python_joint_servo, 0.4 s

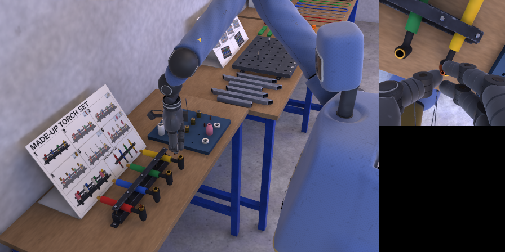R joints 133 14 -110 120 -65 31 -101, 578 50 112, 3 -5 -100, 42 -91 6, 0, tips 0 -10 176, 15 10 178, -15 7 177. Torso joints 506. Base. Camera -79 963 998, 45 -68 -58, -86 -52 -5
arm.servo_j([2.323, 0.248, -1.927, 2.086, -1.133, 0.539, -1.762])
arm.gripper.move(0.000)
arm.move_thumb(0.000, -0.010, 0.176)
arm.move_index(0.015, 0.010, 0.178)
arm.move_middle(-0.015, 0.007, 0.177)
torso.move(0.506)
base.move(0.000, 0.000, 0.000)

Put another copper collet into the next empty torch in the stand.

arm.servo_j([2.319, 0.082, -1.840, 1.966, -1.164, 0.587, -1.472])
arm.move_thumb(0.000, -0.007, 0.175)
arm.move_index(0.015, 0.005, 0.176)
arm.move_middle(-0.015, 0.008, 0.177)
